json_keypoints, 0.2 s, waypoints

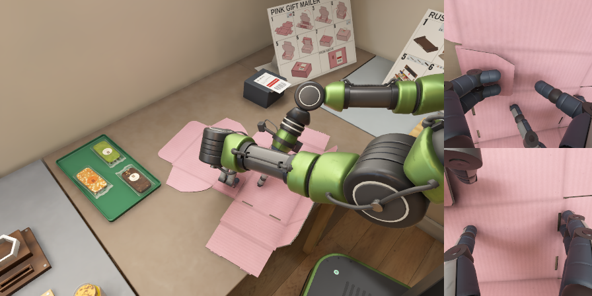R 480 -32 18, 20 -2 -98, 3 -100 2, 126, tips 0 -75 146, 12 74 147, -12 73 147. L 550 46 19, 0 -21 -98, 1 -98 21, 46, tips 0 32 129, 12 -31 131, -12 -31 131. Base. Camera 302 547 692, 36 -59 -72, -85 -53 1
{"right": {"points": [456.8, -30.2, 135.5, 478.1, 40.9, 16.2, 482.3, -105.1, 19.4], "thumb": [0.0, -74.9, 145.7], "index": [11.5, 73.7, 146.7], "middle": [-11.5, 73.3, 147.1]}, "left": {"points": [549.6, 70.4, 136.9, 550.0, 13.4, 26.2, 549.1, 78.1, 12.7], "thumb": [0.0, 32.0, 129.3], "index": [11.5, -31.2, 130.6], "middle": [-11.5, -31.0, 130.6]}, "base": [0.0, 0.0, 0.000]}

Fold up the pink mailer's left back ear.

{"right": {"points": [454.6, -31.3, 126.5, 475.1, 34.4, 7.0, 479.9, -101.4, 10.5], "thumb": [0.0, -70.7, 148.1], "index": [11.5, 73.6, 146.8], "middle": [-11.5, 62.4, 150.8]}, "left": {"points": [549.6, 67.6, 130.1, 550.2, 10.5, 19.6, 549.3, 75.0, 5.9], "thumb": [0.0, 32.1, 129.3], "index": [11.5, -30.5, 130.2], "middle": [-11.5, -30.5, 130.2]}, "base": [0.1, 0.0, 0.000]}
